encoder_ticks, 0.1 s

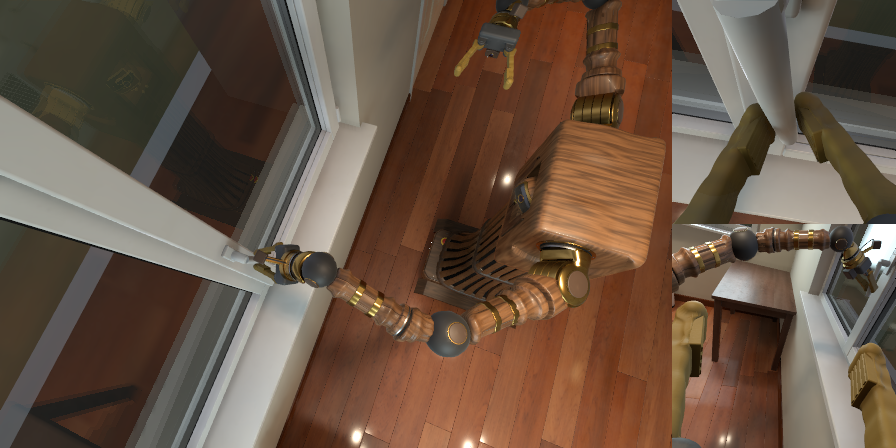R joints 145 69 63 117 7 -44 115, 359 -130 1438, 5 100 -7, 100 -5 -2, 100. L joints 117 45 78 56 85 54 40, 719 439 1334, 81 7 -58, 29 -91 29, 16. Torso joints 496. Camera 401 493 2179, 20 -23 -95, -93 -35 -11
3697,2833,2766,3377,2122,1549,3361,100,3383,2560,2933,2688,3019,2658,2503,16,496

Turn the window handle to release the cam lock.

3698,2834,2766,3377,2122,1549,3361,100,3357,2542,2993,2645,3125,2659,2526,0,496
